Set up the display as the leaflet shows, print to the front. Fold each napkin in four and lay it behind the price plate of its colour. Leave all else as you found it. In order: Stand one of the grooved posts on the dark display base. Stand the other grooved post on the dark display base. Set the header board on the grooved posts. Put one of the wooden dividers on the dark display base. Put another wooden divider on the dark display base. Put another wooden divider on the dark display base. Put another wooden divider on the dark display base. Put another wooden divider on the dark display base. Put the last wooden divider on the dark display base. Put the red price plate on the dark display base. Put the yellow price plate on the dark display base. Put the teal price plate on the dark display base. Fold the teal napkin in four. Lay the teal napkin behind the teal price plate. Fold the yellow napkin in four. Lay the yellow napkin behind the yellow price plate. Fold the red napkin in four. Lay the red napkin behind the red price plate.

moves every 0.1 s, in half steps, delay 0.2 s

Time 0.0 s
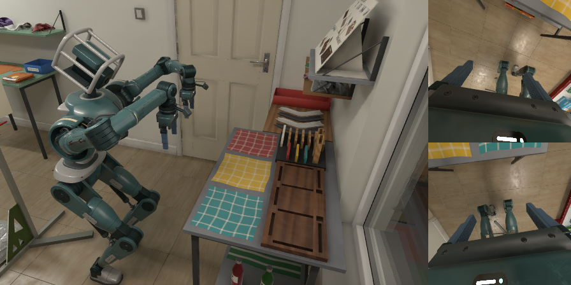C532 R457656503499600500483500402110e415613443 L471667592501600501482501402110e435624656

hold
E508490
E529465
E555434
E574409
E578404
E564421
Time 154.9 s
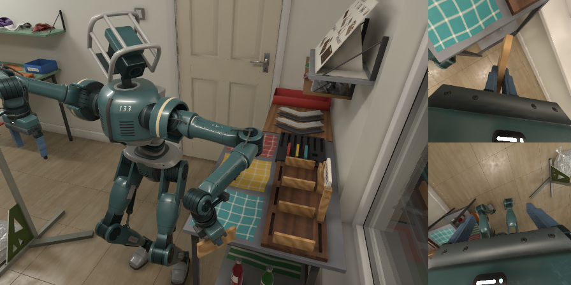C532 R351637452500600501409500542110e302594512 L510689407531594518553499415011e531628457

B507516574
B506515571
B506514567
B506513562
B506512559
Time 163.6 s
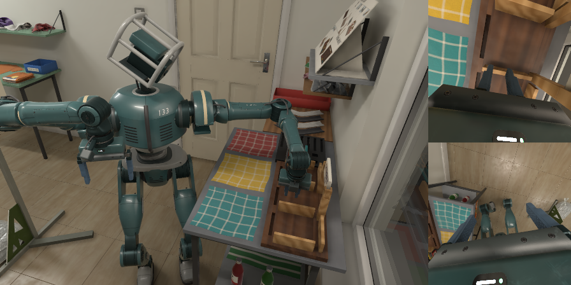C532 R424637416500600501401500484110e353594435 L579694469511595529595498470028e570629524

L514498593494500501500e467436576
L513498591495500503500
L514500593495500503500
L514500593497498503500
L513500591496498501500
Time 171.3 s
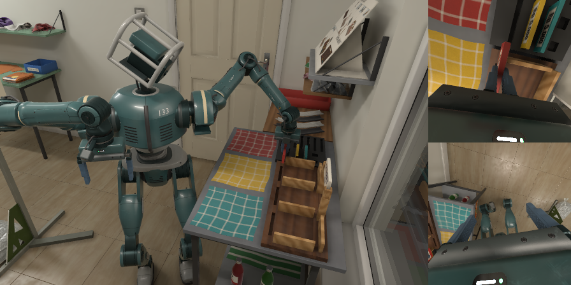C532 R424637416500600501401500484110e353594435 L588692541507598520595499469011e537594570

L484534454
L489544470500500500500
L495548485
L499542494
L500528500
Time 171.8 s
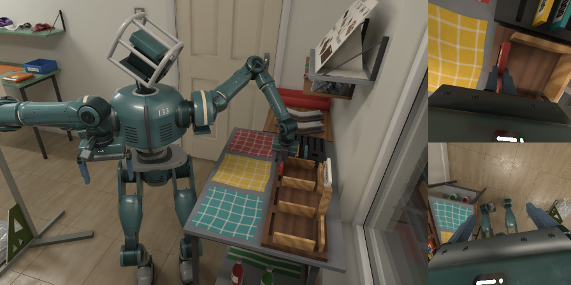C532 R424637416500600501401500484110e353594435 L584700529507598520595499470011e545597564

L500514500
hold
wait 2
L500502502
L498506502500502500500
L497508503
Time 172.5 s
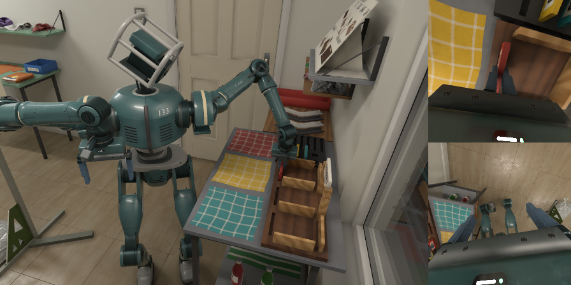C532 R424637416500600501401500484110e353594435 L584706528507598520595499470011e549600562

L498510502
L498512502
L500500502
hold
hold
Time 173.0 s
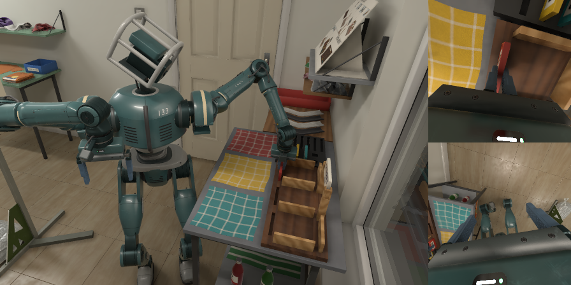C532 R423637416500600501401500484110e353594435 L583706528508598520595499469011e550600561

hold
L500500502
hold
L498500502
hold
L498502500
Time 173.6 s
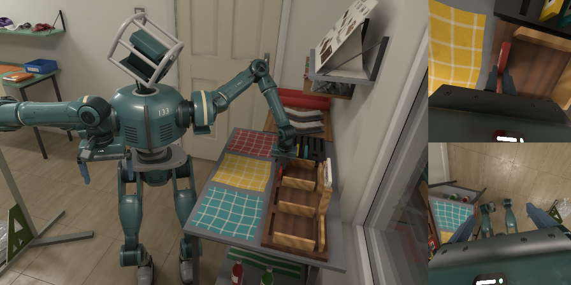C532 R424637416500600501401500484110e353594435 L583706529508598519595499469011e549600561

L500504500
L500508500
L500510500
L500500500
hold
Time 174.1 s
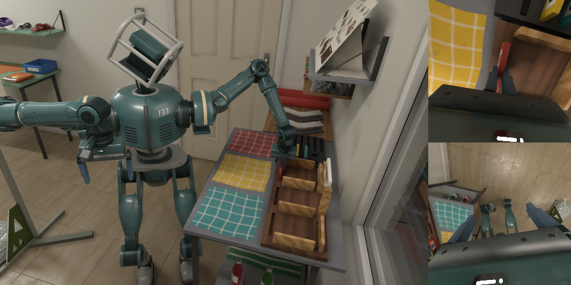C532 R423637416500600501401500484110e353594435 L583706528508598520595499469011e549600561

hold
hold
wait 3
L500498500
L500496500
hold
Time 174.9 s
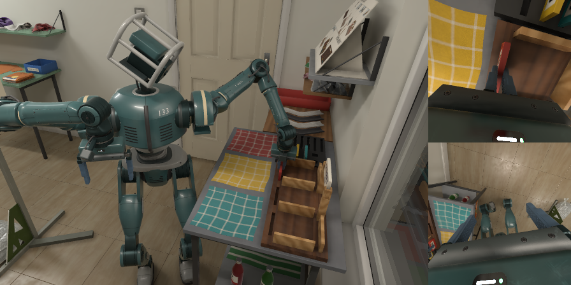C532 R424637416500600501401500484110e353594435 L583706529508598520595499469011e549600561

L502498498
L502500498502502502500
hold
L500502500500500500500
L500504500
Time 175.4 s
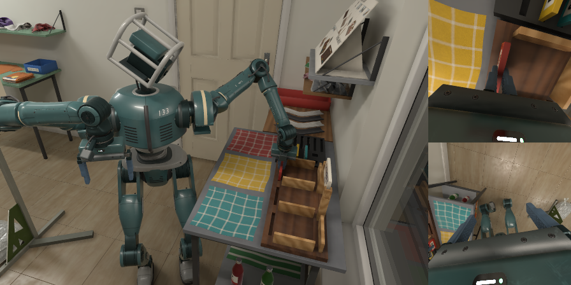C532 R424637416500600501401500484110e353594435 L583706528507598520595500468011e549599561

L500506500
L500508500
L500510500
L500510500
L500508500
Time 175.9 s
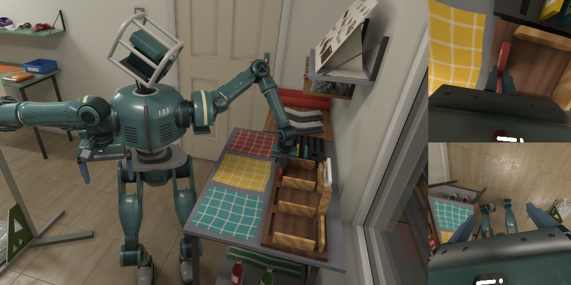C532 R424637416500600501401500484110e353594435 L583707528507598520595500468011e550600561

L500508500
L500510500
L500510500
L500500500
hold
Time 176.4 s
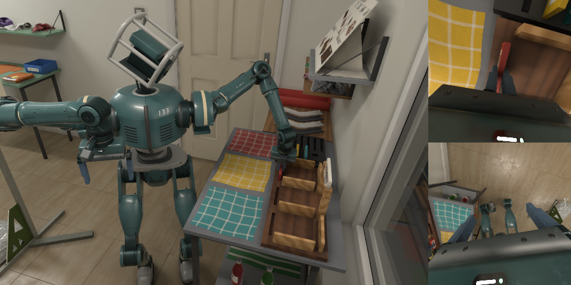C532 R424637416500600501401500484110e353594435 L583709528507598520595500468011e551601560

hold
hold
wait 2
L500500500500500500517
hold
hold
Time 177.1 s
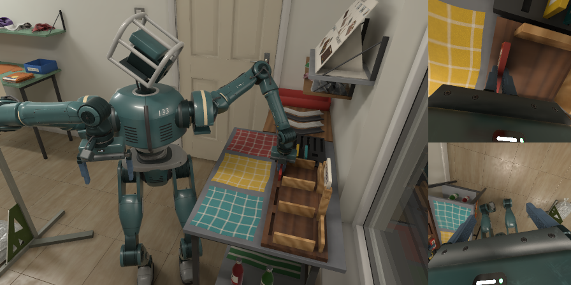C532 R424637416500600501401500484110e353594435 L583709528507598520595500468011e551601560

hold
hold
hold
L500490500
L500478502
L503460505
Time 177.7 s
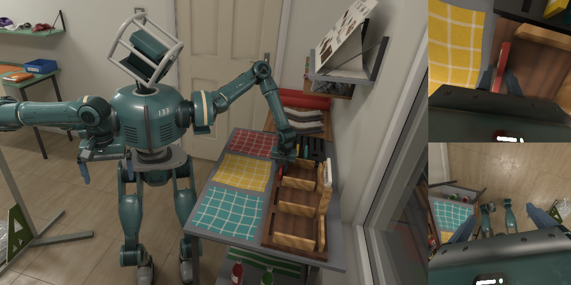C532 R424637416500600501401500484110e353594435 L583709528507598520595500468028e551601560

L508446510500500500503
L516448519
L529460529
L541476540498500500500
L552488550
